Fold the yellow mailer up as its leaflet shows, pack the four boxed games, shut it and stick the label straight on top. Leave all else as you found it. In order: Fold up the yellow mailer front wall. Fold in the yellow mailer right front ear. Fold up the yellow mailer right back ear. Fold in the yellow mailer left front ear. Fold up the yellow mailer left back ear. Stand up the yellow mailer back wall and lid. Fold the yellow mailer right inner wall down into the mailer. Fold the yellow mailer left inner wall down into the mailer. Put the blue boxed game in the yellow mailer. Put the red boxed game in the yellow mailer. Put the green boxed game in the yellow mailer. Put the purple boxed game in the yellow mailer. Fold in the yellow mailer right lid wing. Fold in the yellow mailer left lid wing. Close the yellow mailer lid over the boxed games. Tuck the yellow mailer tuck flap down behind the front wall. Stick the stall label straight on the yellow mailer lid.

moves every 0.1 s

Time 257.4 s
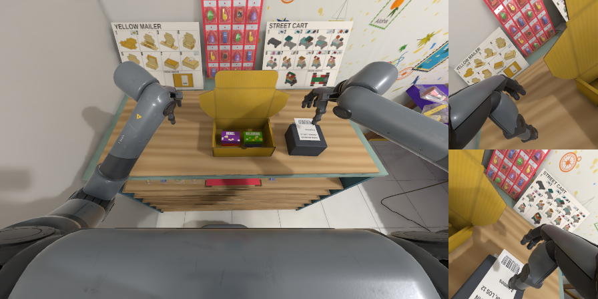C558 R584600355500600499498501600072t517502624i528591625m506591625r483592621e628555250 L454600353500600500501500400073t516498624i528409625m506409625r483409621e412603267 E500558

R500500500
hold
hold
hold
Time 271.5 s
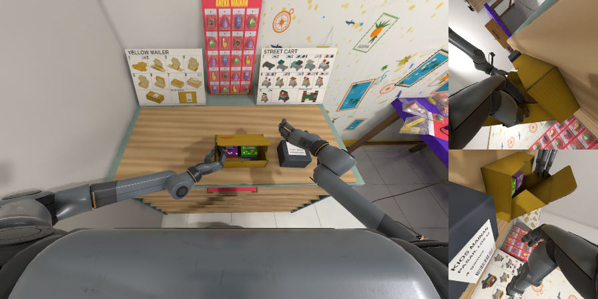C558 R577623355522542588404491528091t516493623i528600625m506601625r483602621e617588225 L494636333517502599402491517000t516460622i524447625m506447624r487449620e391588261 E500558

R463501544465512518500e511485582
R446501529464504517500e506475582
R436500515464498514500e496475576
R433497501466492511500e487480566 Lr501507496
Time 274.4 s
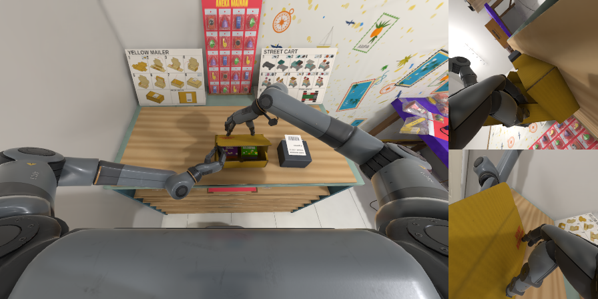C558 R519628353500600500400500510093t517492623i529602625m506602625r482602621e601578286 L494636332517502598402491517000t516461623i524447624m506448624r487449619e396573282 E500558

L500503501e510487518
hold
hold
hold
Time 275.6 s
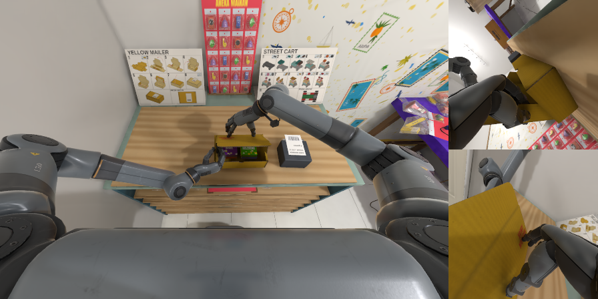C558 R519629351500600500400500507094t517492623i529602625m506602625r482602621e602578285 L492636330517503598402490518008t516466623i525441625m506442624r487443620e396569285 E500558

L498488463t501509500i501488499r499488501
L495488463i500495500r499492501e489497489
Ri500498500 L480490473t500502500
L464493486
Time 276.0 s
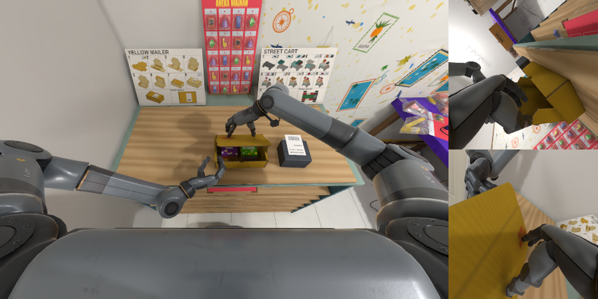C558 R519629351500600500400500507094t517492623i529602625m506602625r482602621e602578285 L488631316517503598402490518028t517475623i526430624m506431624r485431621e390567280 E500558

L458495494500500499500i500501500
R500501499 L462497498
R500507495 L477499500
R501513490 L493500500
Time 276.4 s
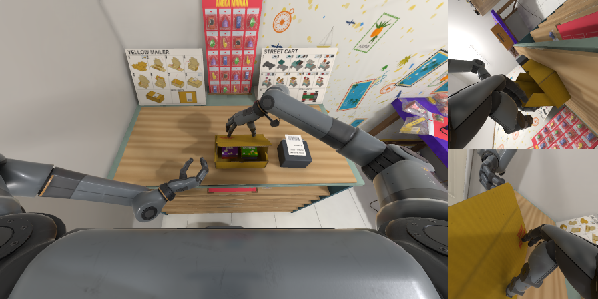C558 R520629351500600500400500507093t517492623i529601625m506602625r482602621e603579285 L474630314518503598402491518028t517475623i526431625m506431624r485431621e384557273 E500558

R501518488
R501519489 L503498500499499499500t500503500i500497500m500497500r500496500
R500520491i500499501 L515491499495497492500t500509500i501491500m500491500r499491500
R500519493 L530483498491494485500t500514500i501486500m500486500r499487500e509515510
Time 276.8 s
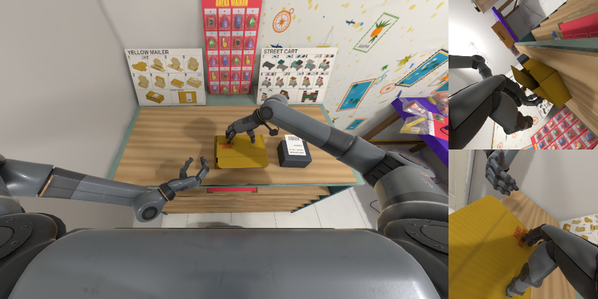C558 R520636347499600500400499508093t517492623i529602625m506602625r482602621e603581282 L476628314516505599401496516035t517478623i526428625m506428624r485427621e384558273 E500558

R500513496 L541476498487490479500t500517500i502484500m500483500r499486500e513524512
L547472499484488475500t500513500i501488500r499488500e518533511
R501504498 L548473500481486471500e523540511
Ri500501500 L545477502479485470500e529545509
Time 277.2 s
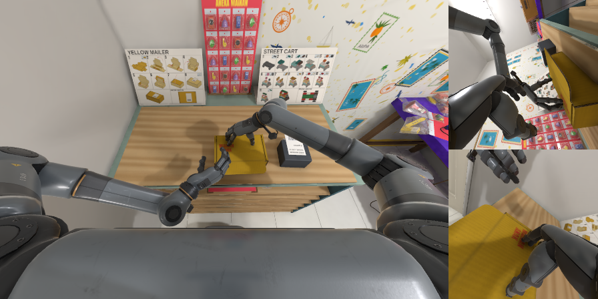C558 R519639346499600501400499508093t517492623i529601625m506603624r482602621e603582281 L495618313504525597406534495067t517495624i527411625m506411624r484412621e392572279 E500558

L541485504478484470500e533547505
L536493506477484470500r500499500e536545500
L531504509477484471500e535542495
Rm500499501 L526512511478484472500e533538490
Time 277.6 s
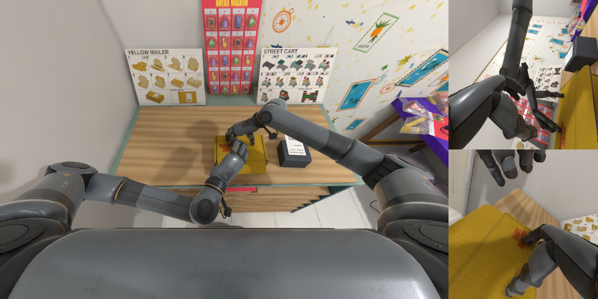C558 R519639346499600501400499508093t517492623i529601625m506603624r482602621e603582281 L511616316499556583434562457069t516496623i527411625m506411624r484411621e406591279 E500558

L521518512479484473500e529532487
L516521512480485475500
Rm500498501 L511522510484488480500
L508519508487491484500
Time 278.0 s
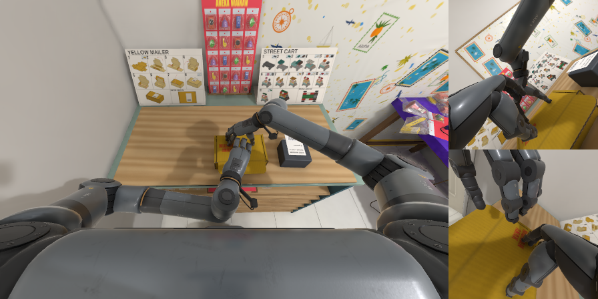C558 R520639346499600501400499508093t517492623i529601625m506603624r482602621e603582281 L518625320507577564470562428069t516496623i527411625m506411624r484410621e417603273 E500558

L504511505493495490500
L501504502498498497500
hold
Rm500498501
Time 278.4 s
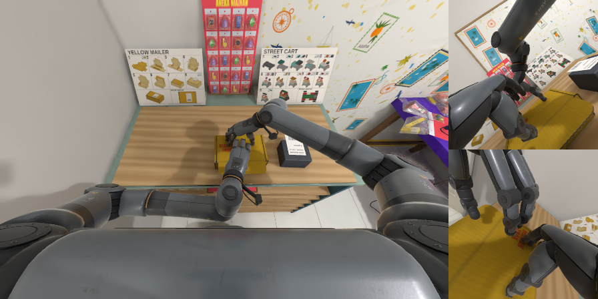C558 R520639346499600501400499508093t517492623i529601625m506602624r482602621e603582281 L520628321511580559479560423069t516496623i527411625m506411624r484410621e419605271 E500558

R500504499 L500501500
R499505499 L499510499
R499507498499499498500 L499519498e499501498
L499520498e500501499
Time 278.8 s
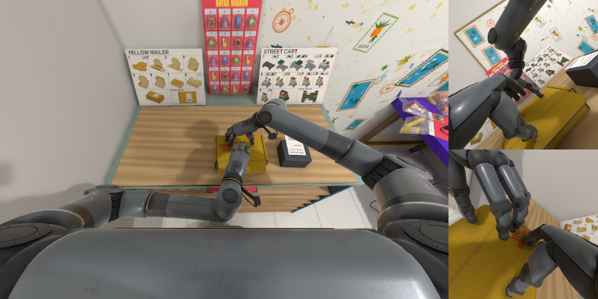C558 R519639346498600501400498507093t517492623i529601625m506601624r482602621e603583281 L519633320511580559479560423069t516496623i527411625m506411624r484410621e419605271 E500558

L499516500
L499514502
Rm500500501 L499515503
R500507498498499498500 L500515504t501502500
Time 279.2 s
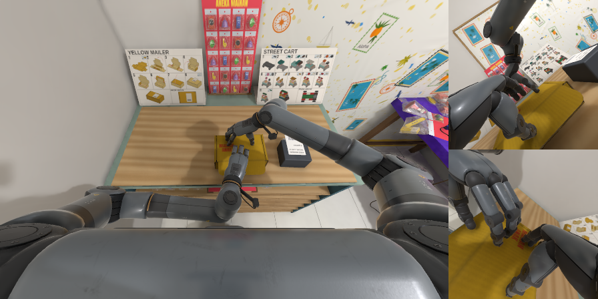C558 R519639347498600502400498508092t517492623i529601625m506601624r482602621e603583281 L519638320511580559479560423066t516493623i527411625m506411624r484410621e419606270 E500558

L500515506t501504500
L500514506
Rm500501501 L499514506t502506500
Ri500502499 L499510505t502507500
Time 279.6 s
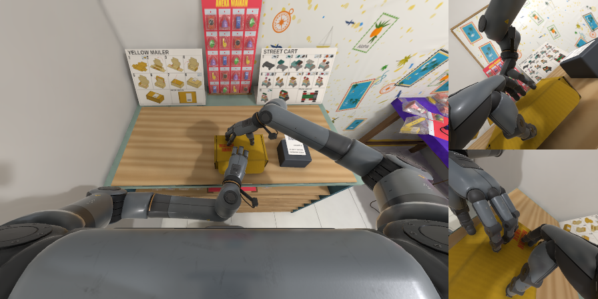C558 R519639347498600501400498508093t517492623i529601625m506601624r482602621e603583282 L519642322511580558478559422067t517494623i527411625m506411624r484410621e420606270 E500558

R500507500m500501502 L499506503t502508500i500499500m500498500r500499500
R500503508 L501501499498500500500t501513499i501493500m500493500r499493500
R499499518i500503498 L503495495495500499500t501517498i501488500m500488500r499490500
R499498531i500503499m500501501 L503492491494500499500t501521495i501486499m500484500r499487500e501500499
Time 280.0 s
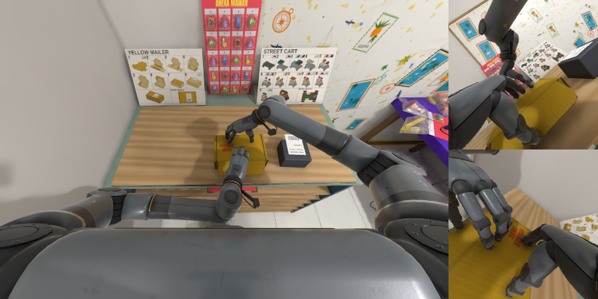C558 R519638350498600500400498507092t517492623i528599626m506603626r482602621e601582284 L520641320511583555479556420086t518506623i528404625m506404624r483404621e420606269 E500558

R498499536 L501492488494500500500t501517494m500489500e500500499
R498501534m500500499 L500495491496500500500t500508496i500495499r499494500
R499503527 Lt499496502r500496500
R500508516i500504499 Lt499492504
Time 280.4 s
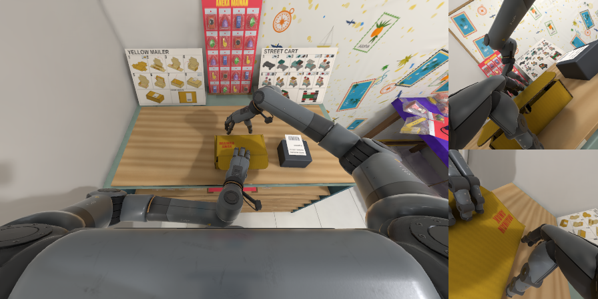C558 R518639364500600499400500507092t517492623i528599626m506602625r482602621e592581292 L521639316511586550479551417096t518519620i529394623m506393625r482393621e420607268 E500558

R500512505i500503499m500500499 Lt499493503
R500509500
hold
hold
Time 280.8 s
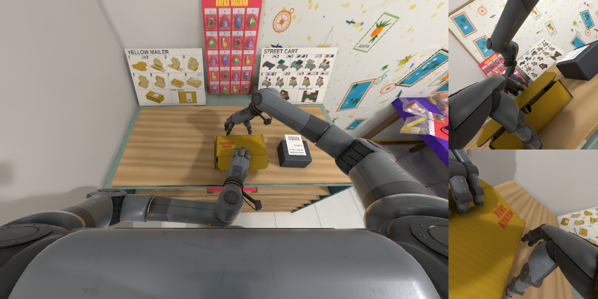C558 R518642364500600500400500507093t517492623i529602625m506602625r482602621e590582292 L520639316511586550479551417096t517514621i529394624m506393625r482393621e420607268 E500558

hold
hold
L501488503496500500500
L501477507492499500500
L500482510493499500500
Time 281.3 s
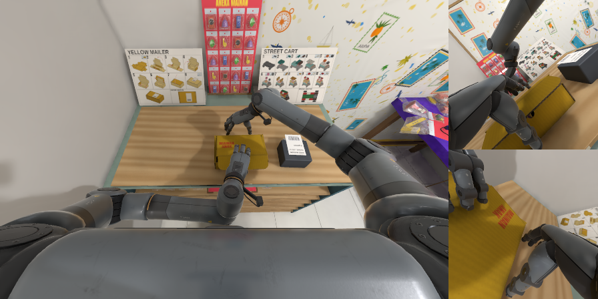C558 R518642364500600500400500507094t517492623i529602625m506602625r482602621e590582292 L521635317511589545480546414096t517514621i529394624m506393625r482393621e420606269 E500558

L500493513496500500500
L499499515498500500500e499495508
R500500500 L499501516498500500500
L499502517497500500500t499498501
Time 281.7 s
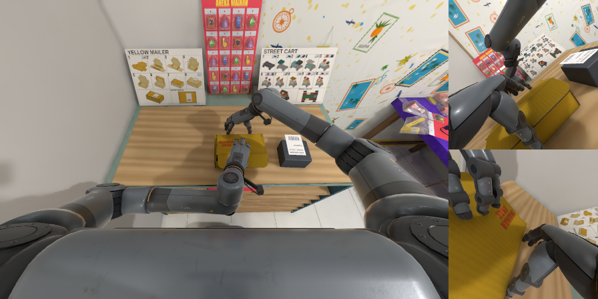C558 R519642365500600500400500507093t516492623i529602625m506602625r482602621e590582292 L521633323511591540480542411096t518517620i529394624m506393625r482393621e420605272 E500558

L499503517497500500500t499495502
Rt501500500 L499503517497500499500t498493503
Rt502499500 L498503517498500500500i500501500r500503500
L498503516498500500500t499489504i500503501m500502500r501507500
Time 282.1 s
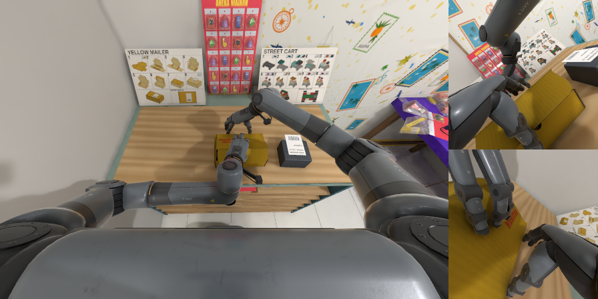C558 R519642365500600500400500508093t516492623i529602625m506602625r482602621e590582292 L520634329512593535480537409096t518518620i529395624m506393625r482394621e421604274 E500558

L498503513498500500500t499483505i500506502m500504501
L498503510498500500500t499473506i499510502m500507501e499496506
Rt502500500 L498503509t500463505i499518503m500510501
Rt503500500 L498505508498500500500t500471504i499520504
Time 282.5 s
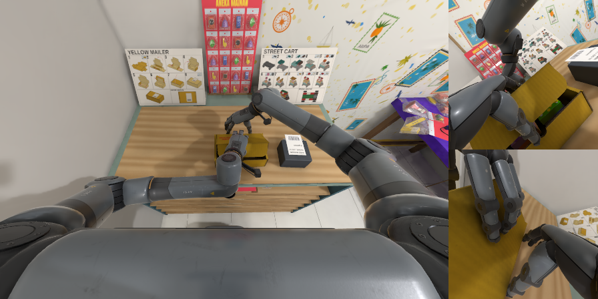C558 R519642365500600500400500507094t516492623i529602625m506602625r482602621e590582292 L520634333512593533480535409091t517505624i529397625m506398625r483400621e421602276 E500558

L498507508497500501500t501481502i498521503m500508500r500502500
Rt503499499 L497508508496499501500t500486500i498522502m500507500r501506500
Rt503500499 L497508507496499501500t500485500i498522501m500506500
Rt503501500 Lt500485499i499520500m500505500r500505500
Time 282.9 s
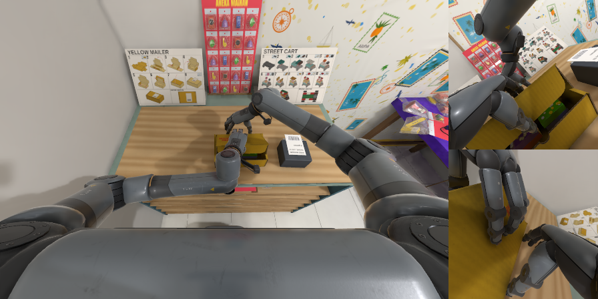C558 R518642365500600500400500507093t517493622i529602625m506602625r482602621e590582292 L520635336513594532480534408061t518487627i527411627m506408625r483405621e421602276 E500558

Rt503504501 Lt500491498i499512499m500502499r500503500
Lt500499498i500502499m500500499r500504500
Lt500505498i501499499r500504500
Lt500509499i501496499m500497500
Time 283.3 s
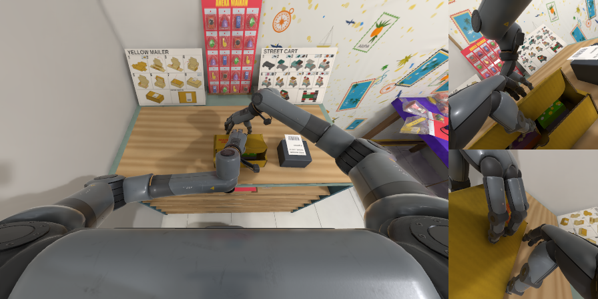C558 R518642365500600500400500507091t518495623i529603625m506602625r482602621e590582292 L520636336513594531480533408059t517487625i527414626m506410624r483409621e421602277 E500558

Rt501502501i500498501 L499503498504500501500t499507499i500499499m500501500r500502500
L500503495509500501500t498502499i500501499m500502500r501506500
L501502492512500501500t499499500i500501500
Rt500501500 L502501491513501501500t500499500m500501500
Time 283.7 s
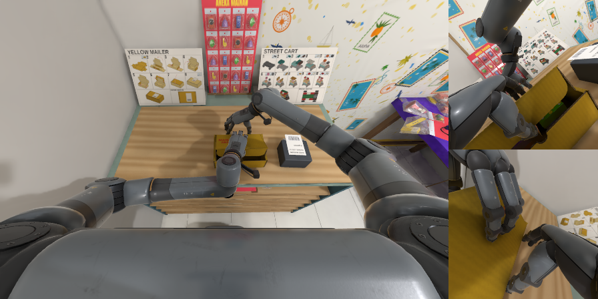C558 R518642365500600500400500507090t518496624i529602625m506602625r482602621e590582292 L520636335512591541480542412067t517494624i527412625m506411624r484415621e421603274 E500558

L502501491512501501500i500499500e500501497
L502503493509500500500t500501500m500499500
L502506496501500500500
L501508499492501500500
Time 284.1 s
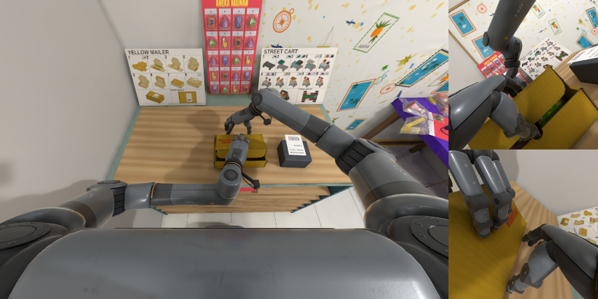C558 R518642365500600500400500507089t518496624i529602625m506602625r482602621e590582292 L521637332511585551479552417068t517494624i527410625m506411624r484416621e421604273 E500558

L500508500488501500500t500502499
Ri500499500 L500508500487500500500
L500505500487500500500
L499503500486500500500t499502500
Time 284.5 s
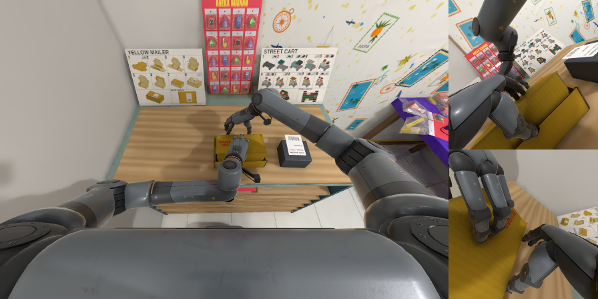C558 R518642365500600500400500507089t518496624i529601625m506602625r482602621e590582292 L521639332512593535479537409070t518496623i528410625m506410624r484416621e421604274 E500558

L499502500486500500500e501496507
Ri500499500 L500501499487500500500t500501500i500499500m500499500r499493500
Rt499500500 L500501498487500500500t500507500i501492500m500493500r499487500
L501502497486500500500m500492500r499488500
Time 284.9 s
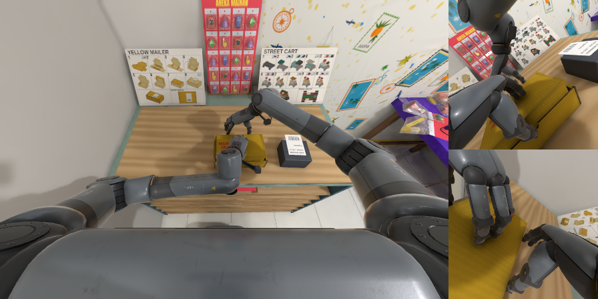C558 R518642364500600500400500507089t518496623i529601625m506602625r482602621e590582292 L521639331513598516479518404074t517498623i528408625m506407624r484409621e422603276 E500558

L501504496487500500500i500495500m500492500
Rt500497500 L502505496487500500500
Rt500496500i500501500 L502507495488500499500m500498501
Rt500496500 L502509495491500499500
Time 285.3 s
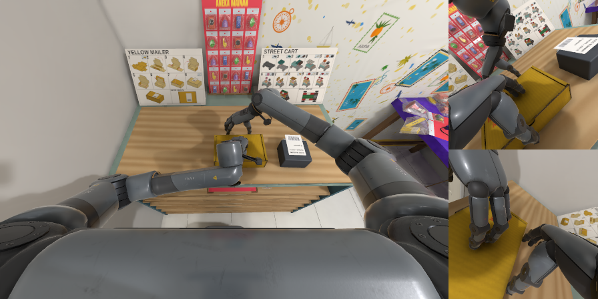C558 R518642364500600500400500507092t517493623i529601625m506602625r482602621e590582292 L521641328513599498479501402087t517504623i528403625m506398624r483403621e424603277 E500558

L501508496494500500500m500503501
Lm500505502r500501500
Lm500507502r500503500
Lm500508502
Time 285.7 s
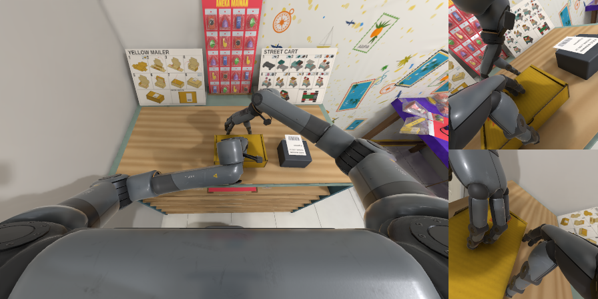C558 R519642365500600500400500507094t517491623i529601625m506602625r482602621e590582292 L522641328514599496480499402088t517504623i528403625m506396623r483402621e424603277 E500558

R500497500 L500506497m500509502r500503500
R501484500 L500493497m500511502e499496506
R503469500 L501477498m500512502r500500501e500493510
R515463496500503500500 L501464500m500505501r500499500e502492511
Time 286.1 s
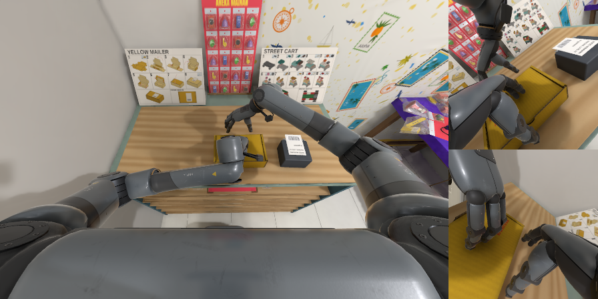C558 R519635364500600500400500507094t517491623i529602625m506602625r482602621e592580292 L521636327513599493479496402083t517504623i528403625m506406625r483404621e424601279 E500558

R528466491500506500500 L500460499m500498499r500499500e504492511
R541475487500508500500 L500460499m500496499e505492512
R548482485500510500500e538485472 L501464499
R551487485499510500500 L501478500
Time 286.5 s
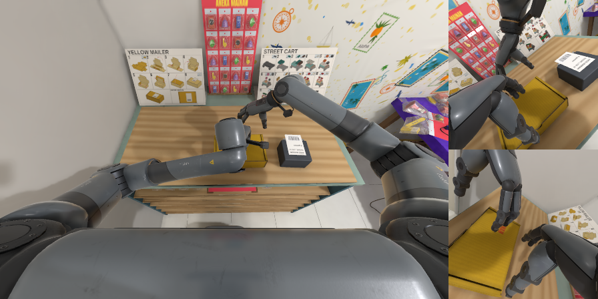C558 R535624359500600501402500518094t517491623i529602625m506602625r482602621e607574283 L521620327514599493479496402084t517504623i528403625m506404625r483403621e425598284 E500558

R551487485499510500500
R550486485499510500500
R549486485500510500500
R545487486500510500500
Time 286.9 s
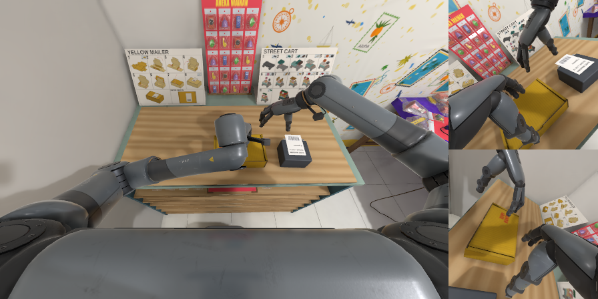C558 R557617353500600501406500533094t517491623i529602625m506602625r482602621e620566268 L521618327514599492479495402084t517504623i528403625m506403625r483403621e426598284 E500558

R538490488499508500500
R522494494499504500500 L500500500
hold
hold
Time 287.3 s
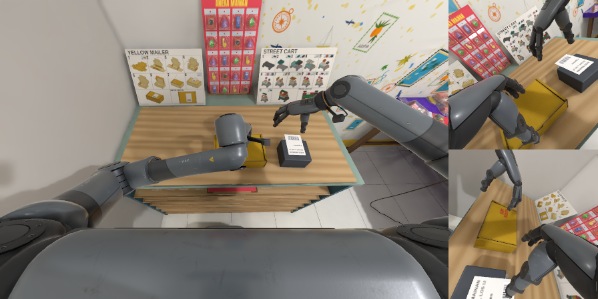C558 R568615350500600500408500540094t517491623i529602625m506602625r482602621e624561261 L521618327513599493479495402084t517504623i528403625m506403625r483403621e426598285 E500558

R499500500
R500500499
hold
R501501499
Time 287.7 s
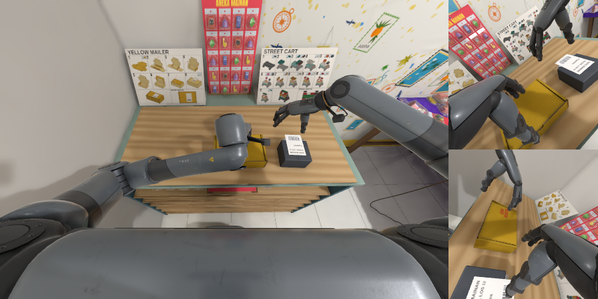C558 R568615350500600500408500540094t517491623i529602625m506602625r482602621e625561261 L521618327513599493479495402084t517504623i528403625m506403625r483403621e426598285 E500558

L500499500
L500499500
hold
hold
B500500502
